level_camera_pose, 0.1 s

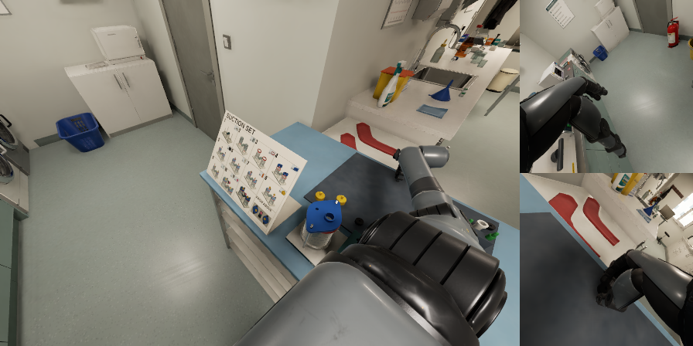R 622 599 579, 0 100 0, 56 0 83, 21, tips 17 26 124, 25 65 125, 6 64 125, -13 40 67. L -577 225 -126, 0 100 0, 62 0 -79, 96, tips 17 13 122, 29 -106 123, 6 -107 125, -18 -107 121. Base. Head -38 45. Camera 624, 0 71 71, 100 0 0
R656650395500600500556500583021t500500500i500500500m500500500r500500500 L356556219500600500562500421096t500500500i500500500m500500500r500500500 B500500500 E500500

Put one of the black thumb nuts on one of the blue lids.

R656649395500600500556500583005t501515496i499493498m500495497r500500497
